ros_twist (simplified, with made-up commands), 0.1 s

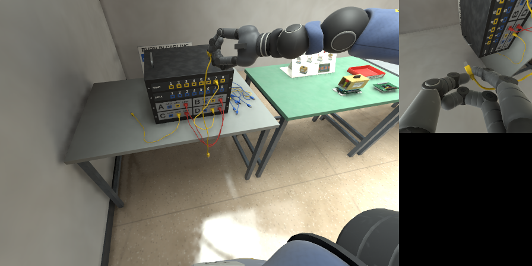R 726 -215 1341, 76 58 -29, -40 7 -91, 0, tips 0 -2 170, 15 23 178, -15 -24 120. Base. Head -14 46. Camera 132 -28 1574, 67 -16 -72, -24 -97 0

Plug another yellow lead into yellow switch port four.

twist: {linear: {x: 0.056, y: 0.021, z: -0.216}, angular: {x: 0.45, y: -0.02, z: 0.01}}
gripper: {position: 0.000}
thumb: {thumb_x: 0.000, thumb_y: 0.000, thumb_z: 0.000}
index: {index_x: 0.000, index_y: 0.000, index_z: 0.000}
middle: {middle_x: 0.000, middle_y: 0.000, middle_z: 0.000}
cmd_vel: {linear: {x: 0.000, y: 0.000}, angular: {z: 0.00}}
head: {pan: 0.00, tilt: 0.00}
